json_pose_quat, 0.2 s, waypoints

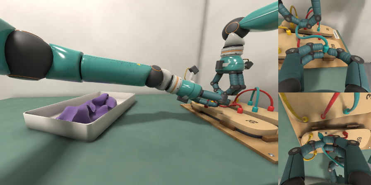R 580 -310 73, 0 0 -100, -99 -11 0, 0, tips 0 -9 130, 12 4 131, -12 4 131. L 499 -241 65, -6 -93 -35, -97 -2 22, 7, tips 0 15 129, 12 -11 131, -12 -9 130. Base. Camera 194 5 160, 98 5 -20, 6 -100 0
{"right": {"position": [0.580, -0.310, 0.073], "rotation": [0.003, -0.746, 0.666, 0.000], "gripper": 0.000, "thumb": [0.000, -0.009, 0.130], "index": [0.012, 0.004, 0.131], "middle": [-0.012, 0.004, 0.131]}, "left": {"position": [0.499, -0.241, 0.065], "rotation": [0.458, 0.631, -0.528, 0.338], "gripper": 0.007, "thumb": [0.000, 0.015, 0.129], "index": [0.012, -0.011, 0.131], "middle": [-0.012, -0.009, 0.130]}, "base": [0.000, 0.000, 0.000]}

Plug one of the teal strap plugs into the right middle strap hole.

{"right": {"position": [0.576, -0.307, 0.073], "rotation": [0.000, -0.746, 0.666, 0.003], "thumb": [0.000, -0.001, 0.125], "index": [0.012, -0.002, 0.127], "middle": [-0.012, -0.001, 0.127]}, "left": {"position": [0.498, -0.242, 0.063], "gripper": 0.000, "thumb": [0.000, 0.010, 0.127], "index": [0.012, -0.007, 0.129], "middle": [-0.012, -0.008, 0.130]}, "base": [0.000, 0.000, 0.001]}
